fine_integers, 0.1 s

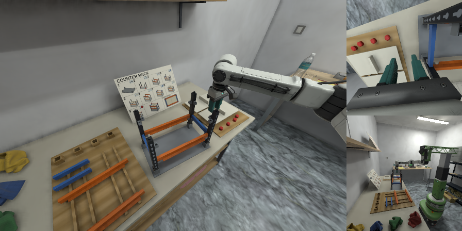R 768 -327 190, 0 -4 -100, 10 99 -4, 36. Base. Head -37 43. Camera 508 145 595, 58 -44 -68, -60 -80 0
76844,-32703,19024,-1532,-31358,653,3603,0,0,0,-6495,7499

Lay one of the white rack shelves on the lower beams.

76827,-32697,19041,-1533,-31359,656,3603,-92,-3970,-12,-6502,7472
